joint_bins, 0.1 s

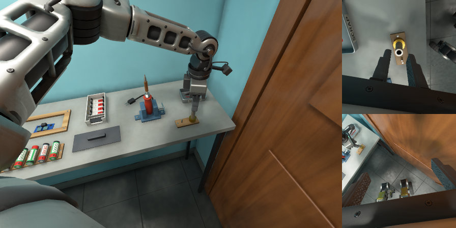R joints 11 140 56 103 -38 98 -129, 253 -190 554, 50 0 -87, 0 -100 0, 110. L joints 102 23 -120 76 -72 68 155, 527 137 92, 0 0 -100, -95 -32 0, 29. Torso joints 420. Base. Head 25 46. Camera 112 34 474, 63 30 -72, 43 -90 0

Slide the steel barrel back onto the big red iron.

128 128 128 128 128 128 128 255 123 126 127 125 126 124 128 66 128 128 128 128 128 128
